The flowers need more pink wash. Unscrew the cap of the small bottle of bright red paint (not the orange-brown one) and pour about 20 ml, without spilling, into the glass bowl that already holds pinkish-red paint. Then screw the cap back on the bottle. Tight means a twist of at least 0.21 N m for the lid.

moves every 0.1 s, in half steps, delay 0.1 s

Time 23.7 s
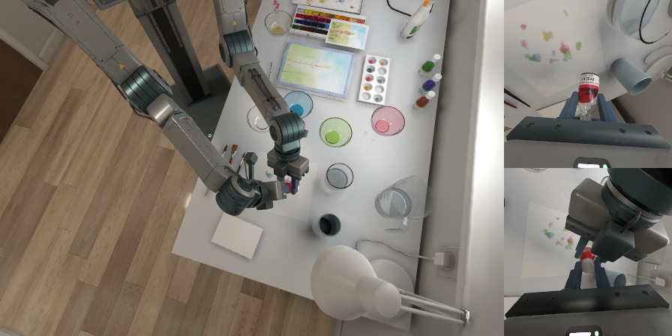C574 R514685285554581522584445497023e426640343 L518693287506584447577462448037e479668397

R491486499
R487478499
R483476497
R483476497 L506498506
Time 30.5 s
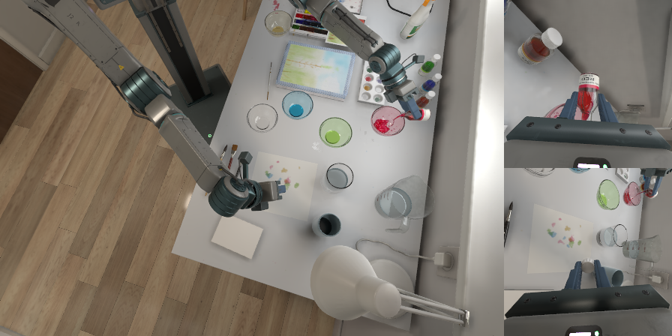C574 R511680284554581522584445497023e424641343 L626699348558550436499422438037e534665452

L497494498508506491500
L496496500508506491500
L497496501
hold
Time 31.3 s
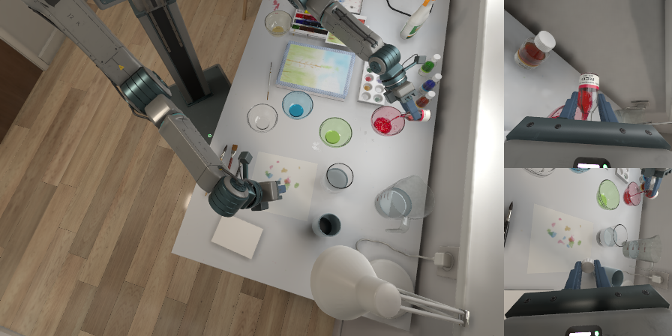C574 R511680284554581522584445497023e424641343 L626699348558550436492425434036e534665451

L498494503495496504500
L497494505489492510500
L498494508483486518500
L498494508479482525500
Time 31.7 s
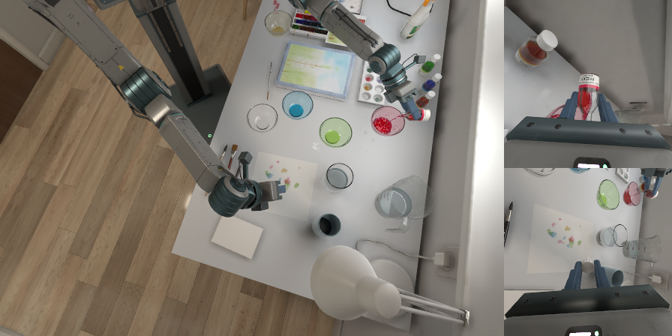C574 R511680284554581522584445497023e424641343 L626699348558550435497422437036e534665452

L496492507475478527500
L496492507475478527500
L496492507475478527500
L496490507475478527500
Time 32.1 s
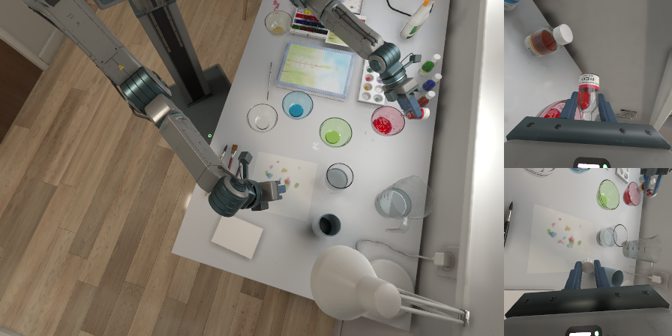C574 R511680284554581522584445497023e424641343 L626699349558550435516416449036e534664453

L493488508475478527500
L493488508475478527500
L493486508475480527500
L493486505476480525500
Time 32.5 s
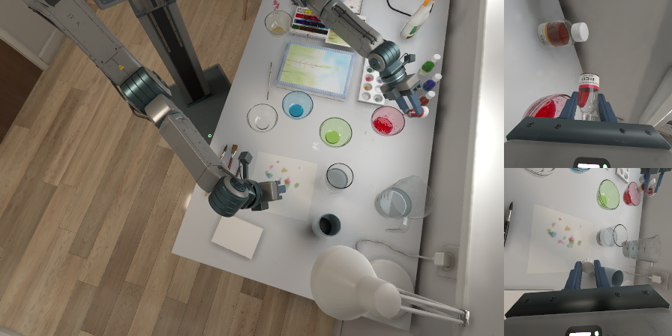C574 R511680284554581522584445497023e424641343 L626698350558550435533413462036e534664454

L494488503481484521500
L494490503485486517500
L496490502491492511500
L496492502
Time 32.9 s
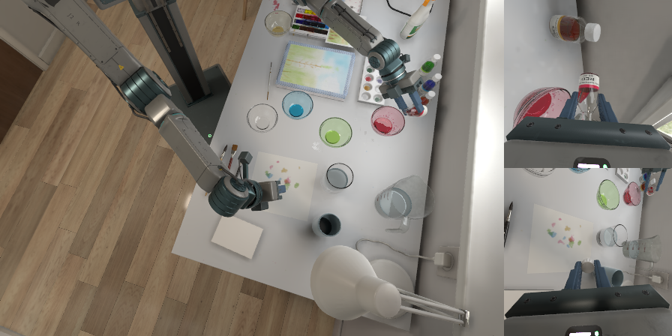C574 R511680284554581522584445497023e424641343 L625697351558550436546415475036e535664456

hold
hold
hold
L488490497
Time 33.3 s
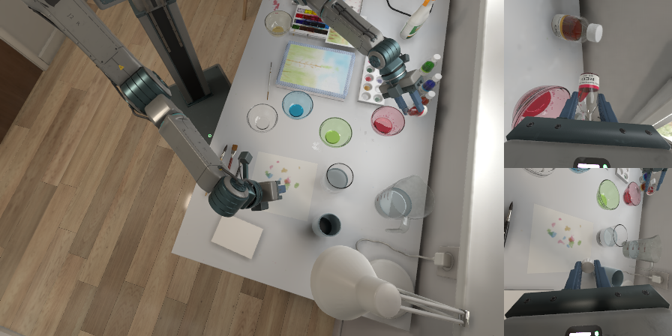C574 R511680284554581522584445497023e424641343 L625697351557550435547415476036e535664456

L476484493497498501500
L454476492495498504500
L429470491490498508500
L400466493485498517500
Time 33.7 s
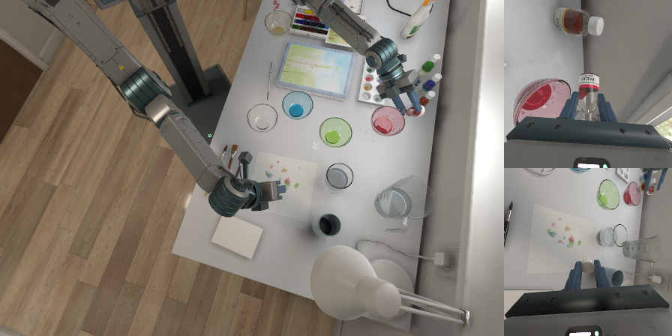C574 R511680284554581522584445497023e424641343 L621695350557550435549416478036e534665456

L376464495480496523500
L358466494477496528500
L348470490476496533500
L343476483477498535500
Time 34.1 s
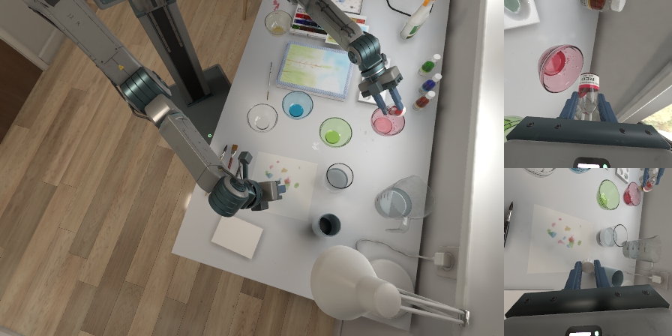C574 R511680284554581522584445497023e424641343 L599689348552550431561421489036e527670465

L341480475482502536500
L343486464489504535500
L345492451496508535500
L349498437505512531500
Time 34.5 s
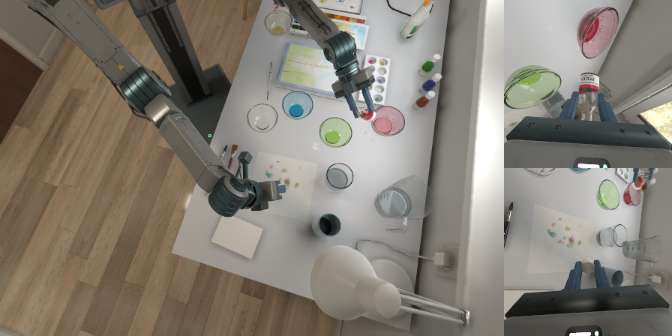C574 R511680284554581522584445497023e424641343 L575687343541554426575434494036e516676465

L355500427513516526500
L363504413518520520500
L373508405523524516500
L383512395528526512500
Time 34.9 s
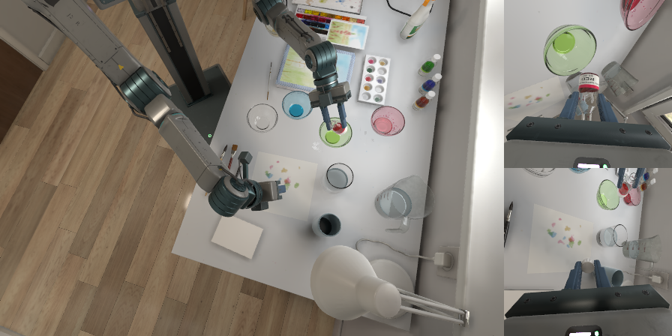C574 R511680284554581522584445497023e424641343 L554689330527564428581445481036e503682448

L390514387529526510500
L398514381530524508500
L407512378528522507500
L413510380526520506500
